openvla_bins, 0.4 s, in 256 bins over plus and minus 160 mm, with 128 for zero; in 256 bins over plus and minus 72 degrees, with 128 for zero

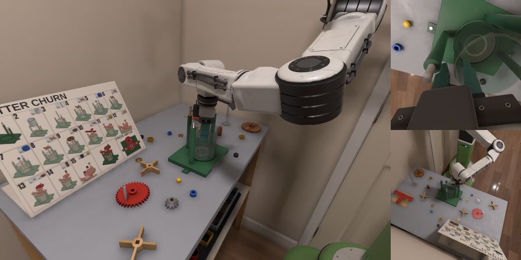R 32 22 709, -6 89 46, 2 -46 89, 26. Base. Camera 472, 6 -88 -46

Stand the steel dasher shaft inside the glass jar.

133 98 121 127 129 128 78 128 128 128
